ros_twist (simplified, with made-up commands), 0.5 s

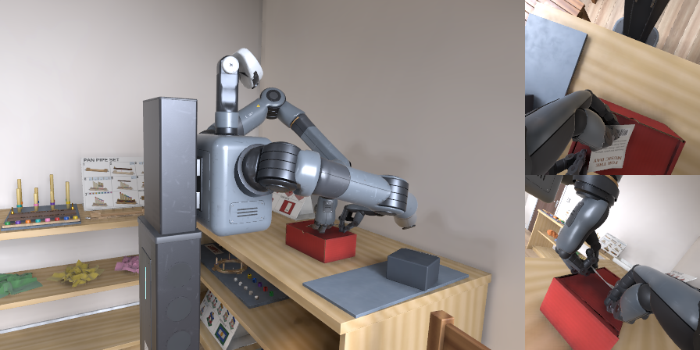R 541 36 860, -28 33 -90, -29 87 40, 0, tips 16 46 121, 24 52 125, 6 48 122, -13 42 57. L 444 75 881, 35 71 -61, 30 53 79, 0, tips 16 -42 122, 24 -53 124, 6 -52 123, -13 -40 62. Base. Camera -354 -895 1216, 50 86 -13, 87 -50 3

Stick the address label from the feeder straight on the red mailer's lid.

right_twist: {linear: {x: 0.000, y: 0.000, z: 0.000}, angular: {x: 0.00, y: 0.00, z: 0.00}}
right_gripper: {position: 0.000}
right_thumb: {thumb_x: -0.006, thumb_y: -0.027, thumb_z: 0.017}
right_index: {index_x: 0.002, index_y: 0.015, index_z: 0.010}
right_middle: {middle_x: 0.000, middle_y: 0.014, middle_z: 0.010}
right_ring: {ring_x: 0.000, ring_y: 0.003, ring_z: -0.004}
left_twist: {linear: {x: 0.003, y: -0.002, z: -0.001}, angular: {x: 0.00, y: 0.00, z: 0.00}}
left_gripper: {position: 0.000}
left_thumb: {thumb_x: 0.000, thumb_y: 0.000, thumb_z: 0.000}
left_index: {index_x: 0.000, index_y: 0.002, index_z: -0.001}
left_middle: {middle_x: 0.000, middle_y: 0.000, middle_z: 0.000}
left_ring: {ring_x: 0.000, ring_y: 0.000, ring_z: -0.006}
cmd_vel: {linear: {x: 0.000, y: 0.000}, angular: {z: 0.000}}
